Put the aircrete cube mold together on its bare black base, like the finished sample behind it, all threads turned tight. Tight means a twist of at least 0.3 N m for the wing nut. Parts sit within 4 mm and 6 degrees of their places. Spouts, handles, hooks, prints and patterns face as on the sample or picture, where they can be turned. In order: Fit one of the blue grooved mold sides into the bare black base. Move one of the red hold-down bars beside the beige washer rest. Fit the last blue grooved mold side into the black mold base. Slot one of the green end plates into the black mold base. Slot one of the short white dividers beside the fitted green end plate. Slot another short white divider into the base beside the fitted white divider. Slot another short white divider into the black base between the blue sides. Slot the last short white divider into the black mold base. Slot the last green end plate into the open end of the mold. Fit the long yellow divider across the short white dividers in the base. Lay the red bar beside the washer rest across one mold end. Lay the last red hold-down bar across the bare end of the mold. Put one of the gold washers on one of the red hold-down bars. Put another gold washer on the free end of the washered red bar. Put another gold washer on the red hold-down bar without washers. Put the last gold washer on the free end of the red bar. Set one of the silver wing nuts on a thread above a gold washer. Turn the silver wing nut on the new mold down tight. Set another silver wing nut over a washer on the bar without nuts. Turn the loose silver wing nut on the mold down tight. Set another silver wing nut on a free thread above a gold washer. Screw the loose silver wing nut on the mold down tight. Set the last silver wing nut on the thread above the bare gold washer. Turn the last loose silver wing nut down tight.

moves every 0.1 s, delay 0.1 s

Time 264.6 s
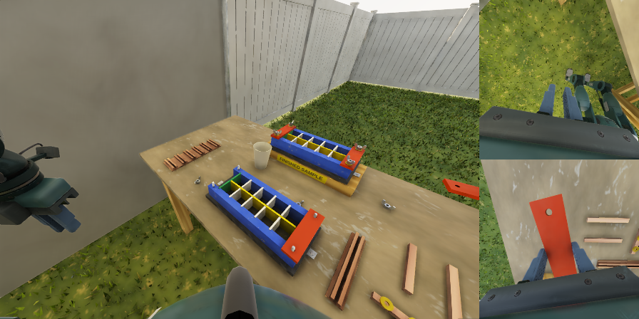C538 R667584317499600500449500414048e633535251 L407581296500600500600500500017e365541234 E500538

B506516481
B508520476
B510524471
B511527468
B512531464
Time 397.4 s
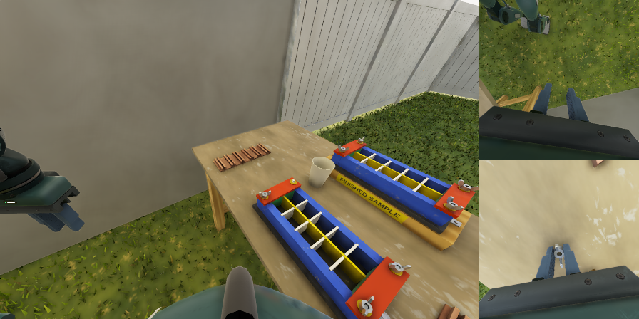C538 R679623286500600500402500479018e635543232 L407581296500600499400500497030e365541236 E500538

R457481525500488500500
R453483526500487500500
R453485526500487500500
R453486526500487500500
R452487527500487501500
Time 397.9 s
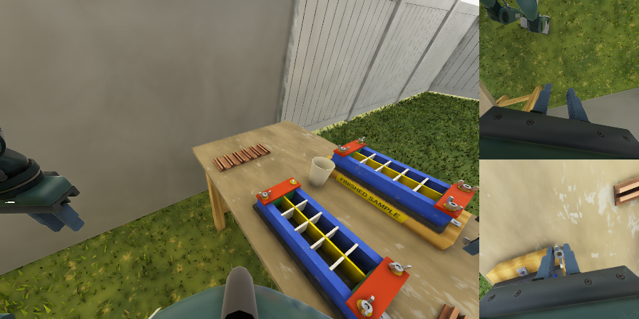C538 R656614300500600500409500458018e635542229 L407581296500600499400500497030e365541236 E500538

R452489527500486501500
R452491527500486500500
R452492527500487500500
R452493527500487500500
R452493527500487500500
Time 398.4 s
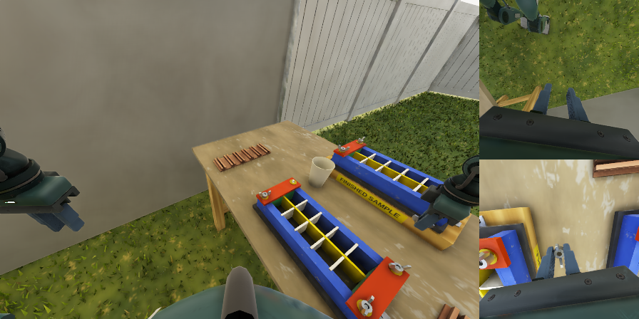C538 R630609314500600500423500436018e635541239 L407581296500600499400500497030e365541236 E500538

R453493526500487500500
R453492527500486501500e493493536 Le499500500
R452492527500486501500
R452491528501487500500
R453493527500487500500
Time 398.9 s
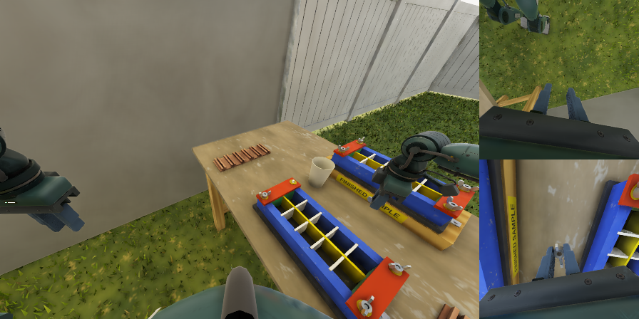C538 R604605329500600500441500419018e631539258 L407581296500600499400500497030e365541236 E500538

R453493528500487500500
R453495527500486500500
R452496527500486500500
R452497527501487500500e471494539
R452498528501487500500
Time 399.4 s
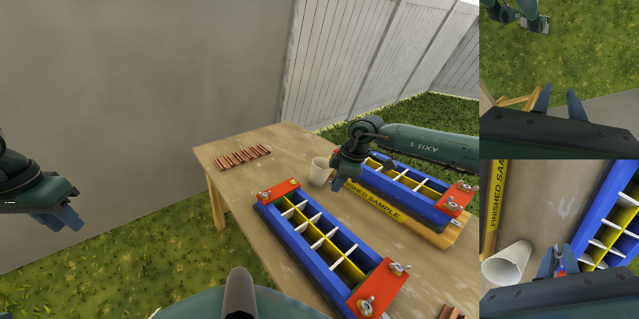C538 R578602344500600499464499407018e620537280 L407581296500600499400500497030e365541236 E500538

R455500527501487500500
R459505524500488500500
R470509518500491500500
R484512509
R495511503
